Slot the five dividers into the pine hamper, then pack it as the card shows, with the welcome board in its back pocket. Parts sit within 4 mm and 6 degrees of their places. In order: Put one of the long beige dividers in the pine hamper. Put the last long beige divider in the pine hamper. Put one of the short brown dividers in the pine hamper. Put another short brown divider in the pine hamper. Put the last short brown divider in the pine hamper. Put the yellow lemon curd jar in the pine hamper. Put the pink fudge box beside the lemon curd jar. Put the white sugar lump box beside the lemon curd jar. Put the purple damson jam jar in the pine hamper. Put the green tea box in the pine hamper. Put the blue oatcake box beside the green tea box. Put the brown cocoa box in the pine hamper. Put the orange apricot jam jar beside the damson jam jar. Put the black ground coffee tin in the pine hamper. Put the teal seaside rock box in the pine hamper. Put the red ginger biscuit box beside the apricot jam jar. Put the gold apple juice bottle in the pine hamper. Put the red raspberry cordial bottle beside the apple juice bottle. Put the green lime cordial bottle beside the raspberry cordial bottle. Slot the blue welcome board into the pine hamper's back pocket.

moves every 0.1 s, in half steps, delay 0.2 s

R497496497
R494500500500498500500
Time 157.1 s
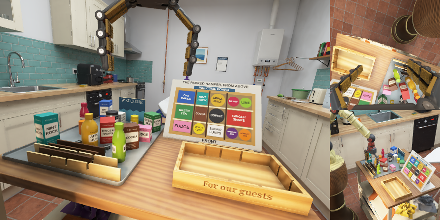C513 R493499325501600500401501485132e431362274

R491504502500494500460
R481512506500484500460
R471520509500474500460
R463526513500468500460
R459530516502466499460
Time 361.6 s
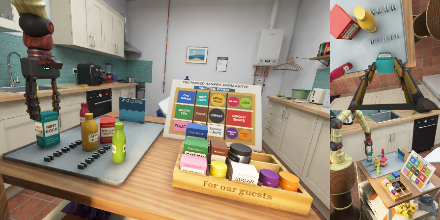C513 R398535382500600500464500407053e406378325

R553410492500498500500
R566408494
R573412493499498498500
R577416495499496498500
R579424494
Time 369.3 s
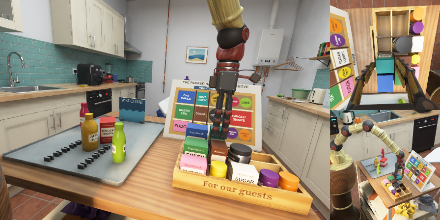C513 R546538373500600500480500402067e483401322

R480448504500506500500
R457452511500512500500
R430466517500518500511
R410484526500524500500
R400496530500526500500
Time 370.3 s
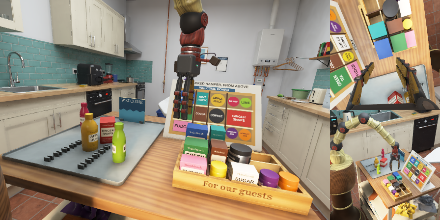C513 R514528383501600500450501413077e462387325

R395502531498530501500
R395502534500528503500
R395502531501526502500
R397504530501528502500
R397502530501528502500
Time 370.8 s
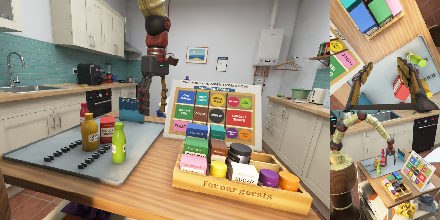C513 R486530391501600500429501430078e448384329

R395504531501528502500
R398506531501528502500
R402512530500526503500
R408520528500524503500
R424528522500520503500
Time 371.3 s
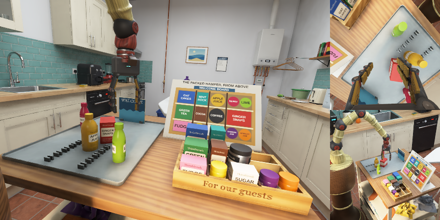C513 R459532400501600501413502451078e435384334

R445532515501516502500
R471522509
R488512502501504502500
hold
Re509504516
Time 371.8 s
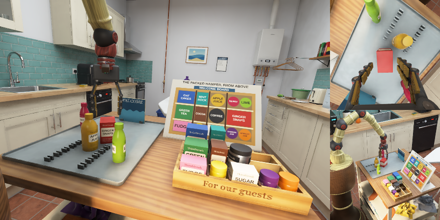C513 R443539405501600500407501464078e429388340

hold
R502498499
hold
R503504497501498502500
R505512496
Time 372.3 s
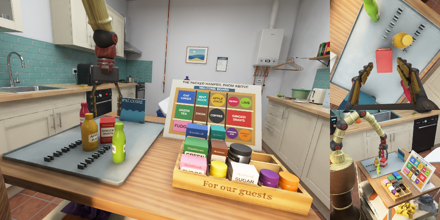C513 R443539405500600501407501464078e429388340

R505526496
R503534497500500500472
R500528497
R500514497
R502504496
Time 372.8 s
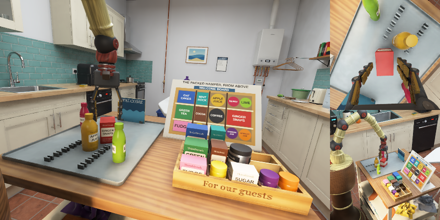C513 R443546405500600501407500464078e431392344

R502498496
hold
hold
hold
hold
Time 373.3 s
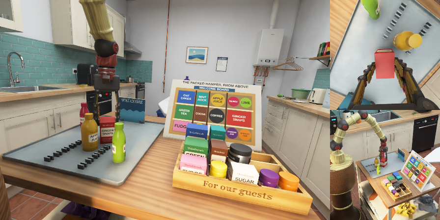C513 R443547405500600501407500464057e431393344

hold
R503498497
R504498499
hold
hold
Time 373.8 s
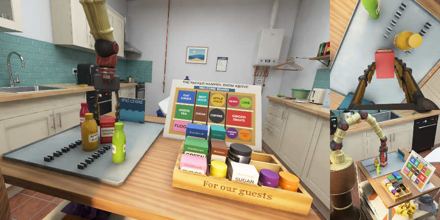C513 R444547405499600501407500464056e431393344

R503490497
R503476497
R500448497
R500424497
R502402496
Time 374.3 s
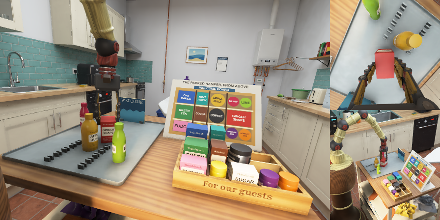C513 R444544405500600501407500464056e430390342

R508396494498498501500
R527408488498494501500
R549430480498490501500
R576456470500486500500
R593472461500480500500
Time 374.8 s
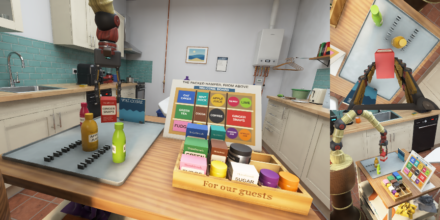C513 R447521403500600501408500461056e430378329

R600482455500478500500
R604482456500478497500
R604484456500478497500
R603484455499478498500
R603484455499478498500
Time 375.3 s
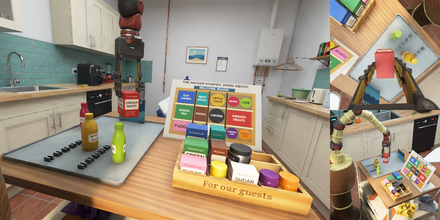C513 R472515393499600501417500444056e441375322

R604484456500478497500
R604484456500478497500
R603484455500478497500
R600486455500478497500
R602488456500478497500
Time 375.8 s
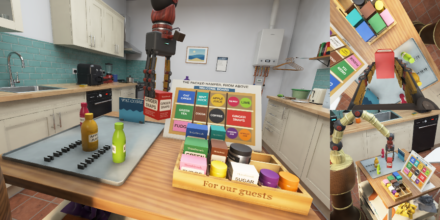C513 R500512382499600501430500429056e453376316

R602490456499478498500
R603492458499478498500
R602494456500478497500
R602496456500478497500
R600496455500478497500
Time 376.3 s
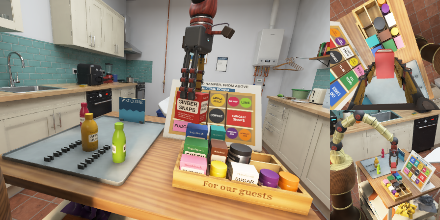C513 R528510370499600501446500416056e467381313

R602496456500478497500
R600500457500478497500
R600502457500478497500
R597512457500480497500
R591522459500480497500
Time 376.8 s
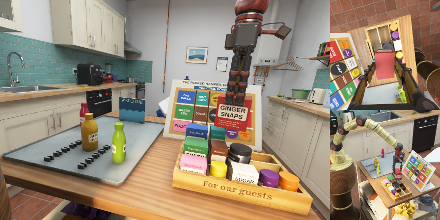C513 R556511359500600501464500407056e482389309

R577530467500484497500
R556534473500488497500
R531524484500492497500
R510510494
R499498498
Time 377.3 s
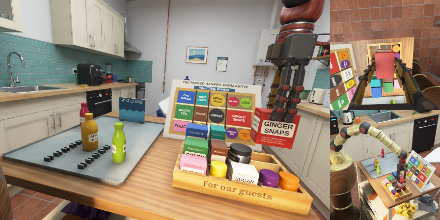C513 R577519350500600500479500402056e494401308

hold
R497496500
hold
hold
hold
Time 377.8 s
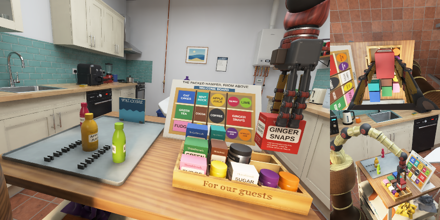C513 R578520350501600500479500402056e494402308

R493494498
hold
R493494498
hold
hold
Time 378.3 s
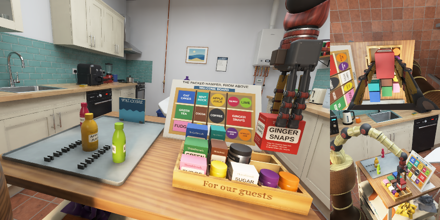C513 R578520350501600500479501402056e494401308

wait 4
R496498495
R495506497
R493522495
R495538497
R496552495
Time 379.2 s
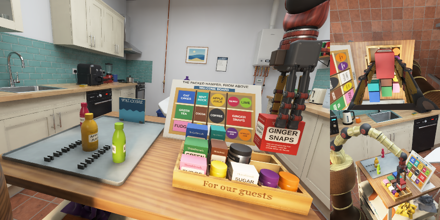C513 R577521350500600500479500402056e495402308

R497556497
R496548498
R496532498
R496516498500500500500
R496506498
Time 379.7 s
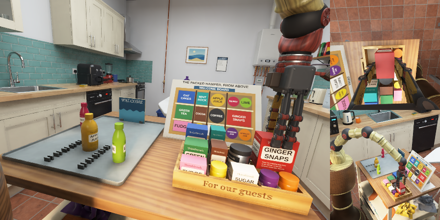C513 R577535350500600500479500402056e498409309

hold
hold
hold
R499504498
R497514497
R497528497500502500500
